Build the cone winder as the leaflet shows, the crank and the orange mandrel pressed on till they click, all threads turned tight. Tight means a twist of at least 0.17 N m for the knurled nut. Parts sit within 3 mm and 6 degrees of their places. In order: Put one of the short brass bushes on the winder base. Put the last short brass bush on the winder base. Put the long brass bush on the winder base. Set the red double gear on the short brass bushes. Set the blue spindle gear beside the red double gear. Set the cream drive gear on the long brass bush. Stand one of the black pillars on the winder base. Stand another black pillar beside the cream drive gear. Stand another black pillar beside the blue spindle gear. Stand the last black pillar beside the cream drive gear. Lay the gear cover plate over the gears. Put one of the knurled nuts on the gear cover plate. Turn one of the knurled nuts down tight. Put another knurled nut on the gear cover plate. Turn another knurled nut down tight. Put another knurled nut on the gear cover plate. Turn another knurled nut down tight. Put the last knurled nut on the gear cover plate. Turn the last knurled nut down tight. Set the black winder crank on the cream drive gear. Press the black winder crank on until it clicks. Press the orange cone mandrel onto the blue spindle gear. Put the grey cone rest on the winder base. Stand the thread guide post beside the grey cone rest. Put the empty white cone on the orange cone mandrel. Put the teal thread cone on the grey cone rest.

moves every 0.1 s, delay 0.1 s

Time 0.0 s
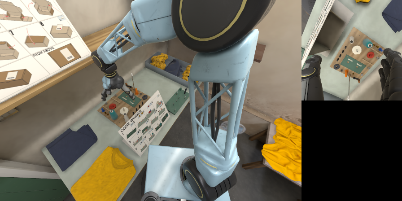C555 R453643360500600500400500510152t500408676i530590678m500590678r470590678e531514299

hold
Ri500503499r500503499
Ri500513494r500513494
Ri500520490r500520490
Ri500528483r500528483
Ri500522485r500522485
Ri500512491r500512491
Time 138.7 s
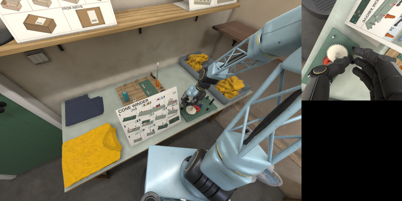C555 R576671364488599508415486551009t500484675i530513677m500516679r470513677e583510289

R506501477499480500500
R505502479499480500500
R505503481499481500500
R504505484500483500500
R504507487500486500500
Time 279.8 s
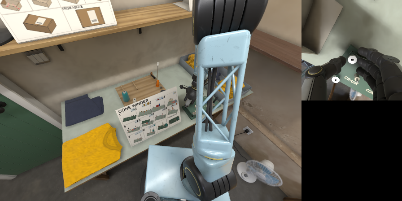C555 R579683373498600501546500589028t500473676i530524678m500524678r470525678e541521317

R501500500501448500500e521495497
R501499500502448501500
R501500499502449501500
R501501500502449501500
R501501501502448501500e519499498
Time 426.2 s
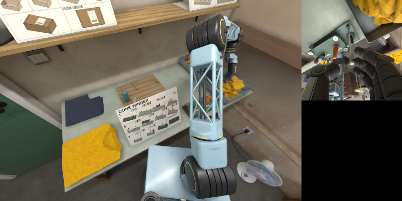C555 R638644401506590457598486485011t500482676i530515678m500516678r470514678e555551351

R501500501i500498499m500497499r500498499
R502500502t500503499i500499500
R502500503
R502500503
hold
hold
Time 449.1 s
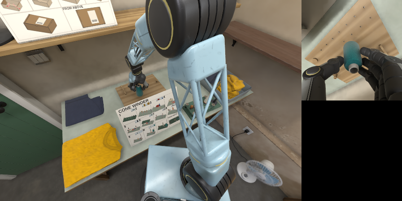C555 R486663398500598518404495526043t500468676i530530678m500534679r470529678e520520305

R555489505499495500500
R556490505500495500500
R555489506500495500500t500503500m500495499
R555490505500495499500t500505499i500499499m500494498r500499499
R555489506500496499500i500498500
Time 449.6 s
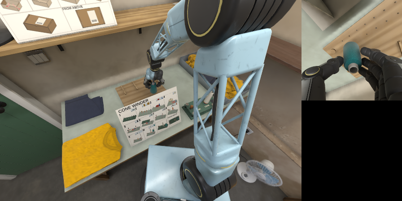C555 R514657400499598518401496517043t500467676i530530678m500534679r470530678e537515303

R552490505499496500500i500499500m500494499
R533493503
R513498502500499500500t500504499m500495499
R500500500
Rt500503499
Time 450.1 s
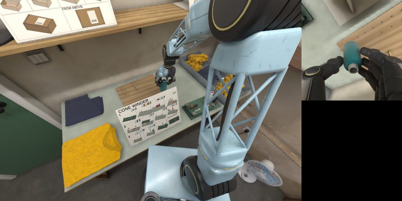C555 R532654402498598518401496511043t500468676i530529678m500534678r470529677e547512301

R504499500500500499500m500496499
R523495503500498499500i500501500
R542492505500496500500m500495499e514497497
R555489505500495501500m500494499
R556489505500495500500t500504499i500499500
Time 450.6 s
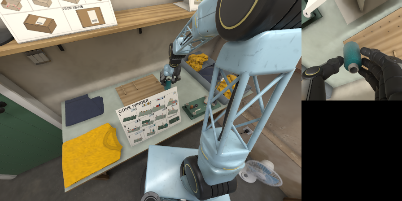C555 R543652403498598518400496508043t500468676i530530678m500534678r470529677e549512301

R555489505500495500500t500505499r500499500
R556490506500495500500m500494499
R556490505500495500500
R555490505500495499500t500504499m500495499
R555489503500496499500t500503500i500501500r500501501
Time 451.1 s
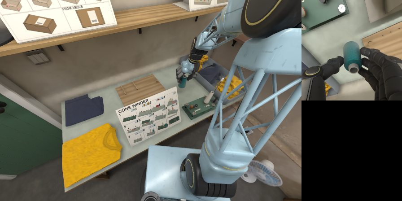C555 R572647405496598518400496498042t500468676i530529678m500534679r470528677e560511300

R555489500500496500500t500502500
R555489496500495500500m500496499
R555490492500495500500i500501500r500501500
R554490488500495499500t500502499e514500496
R553490485500495499500e513500495
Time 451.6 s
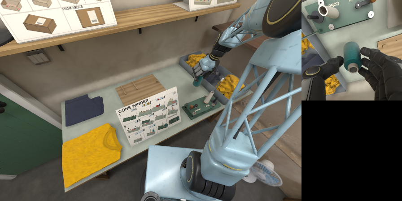C555 R600641403494598517401496490043t500468676i530530678m500534679r470530678e571512300

R551489482500495500500i500501500m500497499e514499493
R552490478500496500500m500496499
R552494476500496500500t500504499i500499500m500495499r500499500
R550499477500495500500t500505499m500494499
R546512479500495499500t500506499i500498500r500498500
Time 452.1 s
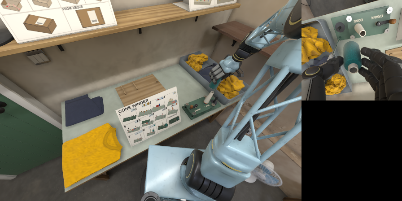C555 R627637392493598517402496481043t500468676i530530678m500534678r470530678e578512296

R540524481500496499500
R527533487t500504499m500495499
R516533493t500502499i500501500m500495499r500501500
R506528497
R501520498t500502500m500496499
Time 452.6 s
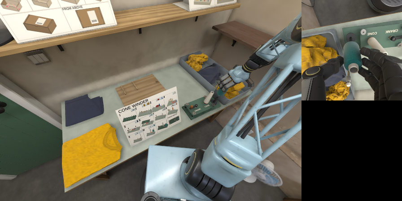C555 R642651385492598516403496476043t500468676i530529678m500534679r470529678e588516300

R500512499t500502500i500501500r500501500
R500506500m500495499
R500502500m500496499
hold
hold
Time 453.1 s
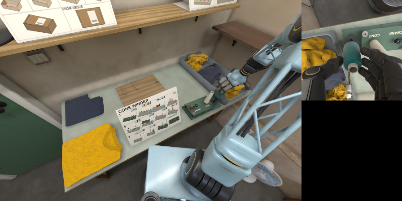C555 R643656385493598516403497476043t500467676i530530678m500534678r470530678e591517302

hold
R500504502498499501500
R500507504497499502500
R500508504
R500506501
